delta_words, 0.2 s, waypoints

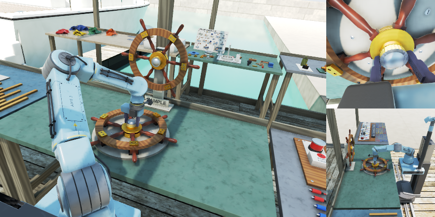R -84 579 891, 0 100 0, -91 0 42, 52. Base. Camera 651, 4 48 88, 100 -8 0

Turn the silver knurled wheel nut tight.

R left 2 up 1 near 4 cw 9 close 9 B500500500
